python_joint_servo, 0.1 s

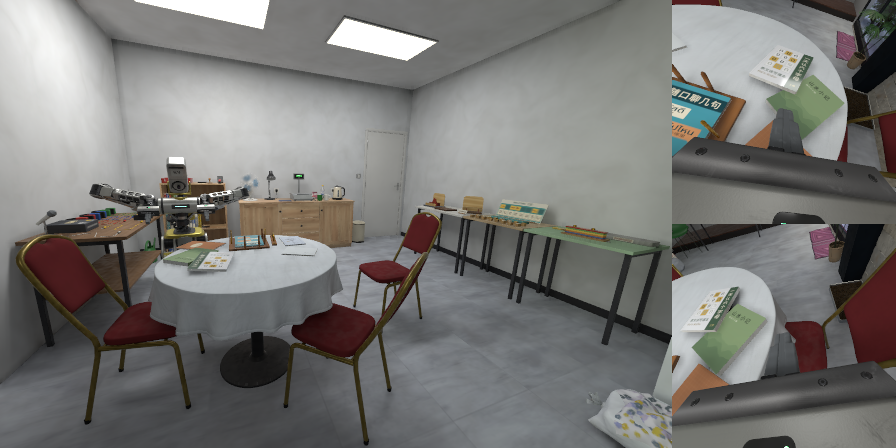R joints 128 46 -115 128 -127 69 92, 503 -159 200, 85 0 -53, 0 -100 0, 0. L joints 120 49 -107 128 -129 74 88, 503 161 198, 85 1 -53, 0 -100 -1, 0. Torso joints 230. Base. Camera 2373 107 537, -86 47 -20, 47 88 3
right.servo_j([2.235, 0.810, -2.010, 2.228, -2.221, 1.213, 1.597])
right.gripper.move(0.000)
left.servo_j([2.100, 0.848, -1.865, 2.230, -2.250, 1.294, 1.527])
left.gripper.move(0.000)
torso.move(0.230)
base.move(0.000, 0.000, 0.000)

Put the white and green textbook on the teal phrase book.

right.servo_j([2.236, 0.813, -2.010, 2.230, -2.223, 1.212, 1.598])
left.servo_j([2.100, 0.846, -1.864, 2.230, -2.250, 1.297, 1.528])
base.move(0.019, 0.002, 0.123)
